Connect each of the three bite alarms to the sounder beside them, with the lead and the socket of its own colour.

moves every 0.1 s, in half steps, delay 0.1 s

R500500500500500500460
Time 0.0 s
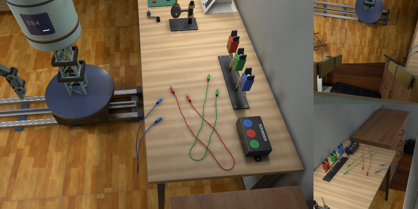C556 R372650362500600500600500506176e364470431

R508502503500496500460
R521504508502490499460
R542508517502482499500
R558514523504474500460
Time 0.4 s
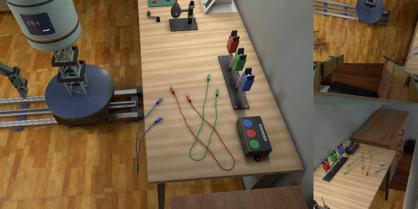C556 R375651363500600501599500511159e365470431

R571516528504468500460
R579518531506464498460
R580518535506462498460
R580518533506462498460
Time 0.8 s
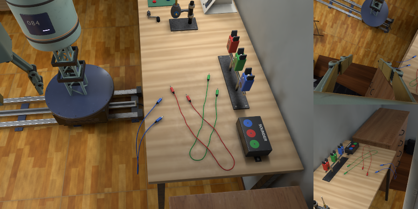C556 R391654370499600504594500535101e375472431

R581518532507464495460
R581518532507464495460
R581520532505462496463
R582520534505462496500
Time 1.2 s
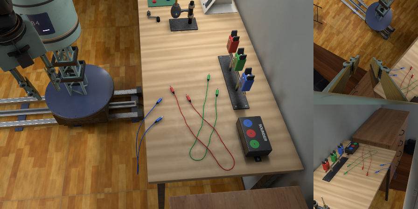C556 R408658377498600507580497560044e386474431

R580518533505462496500
R579520531504462494500
R581522532504462494500
R581520532504464494500
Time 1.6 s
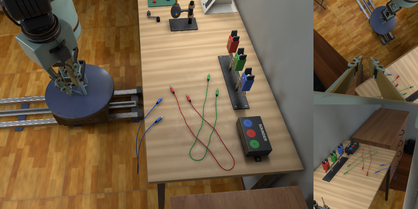C556 R426663384497600509559495580028e399477432

R581520531504464494500
R581522532504462494500
R581524532504462494500
R584524533504464494500
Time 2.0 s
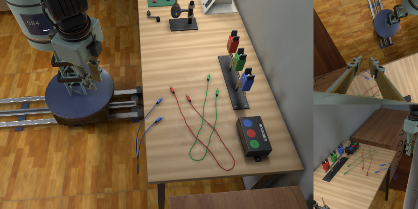C556 R443668392496599511534491594028e412482433

R582524534504464494500
R582526534504462494500
R583526532503462492500
R584528533503464492500
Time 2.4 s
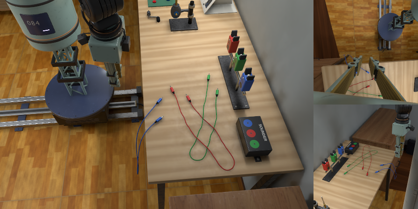C556 R461673399495599512506489599028e425487436

R584528533503464492500
R586528533501464493500
R586530533501464491500
R587532535502462490500
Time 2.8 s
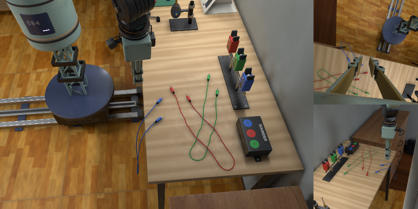C556 R479679407494599512478487597028e439494439

R587534535502462490500
R589534536501464491500
R589536536501464491500
R591538535501462491500
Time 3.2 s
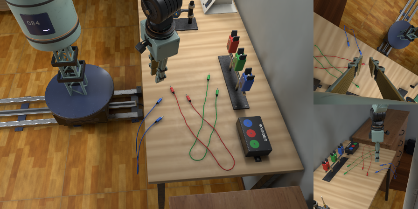C556 R498686415495599512451487586028e452502444

R591540535501464491500
R592540537502464488500
R591540535501464487500
R593542534499464487500
